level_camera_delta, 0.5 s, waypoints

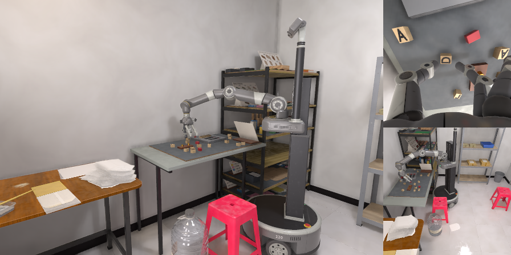R -39 416 1995, 4 100 -5, 48 -6 -88, 39, tips 0 -32 176, 30 124 157, 0 30 178, -30 125 157. Base. Camera 491, 0 17 99, 100 1 0

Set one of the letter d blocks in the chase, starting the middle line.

R500531501500500500502t500499500i500500500m500501500r500500500
